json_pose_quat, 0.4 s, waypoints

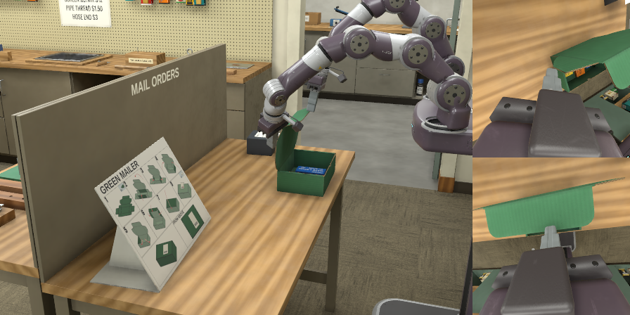R 503 -34 274, 17 8 -98, 0 -100 -8, 0. L 582 214 210, 17 -47 -87, -49 -80 33, 0. Base. Camera 146 1825 752, 31 -89 -34, -95 -33 -1
{"right": {"position": [0.503, -0.034, 0.274], "rotation": [0.039, -0.995, 0.002, -0.087], "gripper": 0.000}, "left": {"position": [0.582, 0.214, 0.210], "rotation": [0.212, 0.939, -0.231, 0.144], "gripper": 0.000}, "base": [0.000, 0.000, 0.000]}

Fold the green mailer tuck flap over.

{"right": {"position": [0.517, -0.033, 0.212], "rotation": [0.040, -0.998, 0.000, -0.047]}, "left": {"position": [0.584, 0.215, 0.209], "rotation": [0.213, 0.939, -0.230, 0.143]}}
